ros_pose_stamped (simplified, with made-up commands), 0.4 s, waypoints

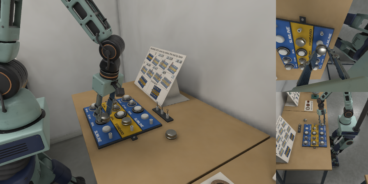R 305 -5 98, -14 32 -94, -91 -42 0, 43. Base. Camera 188 -591 435, 39 83 -40, 89 -45 -6
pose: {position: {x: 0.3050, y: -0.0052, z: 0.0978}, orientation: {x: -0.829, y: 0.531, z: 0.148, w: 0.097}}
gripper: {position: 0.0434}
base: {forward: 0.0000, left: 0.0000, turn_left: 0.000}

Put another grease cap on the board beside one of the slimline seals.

pose: {position: {x: 0.3041, y: 0.0104, z: 0.0824}, orientation: {x: -0.894, y: 0.430, z: 0.111, w: 0.056}}
gripper: {position: 0.0339}
base: {forward: 0.0001, left: 0.0000, turn_left: 0.000}
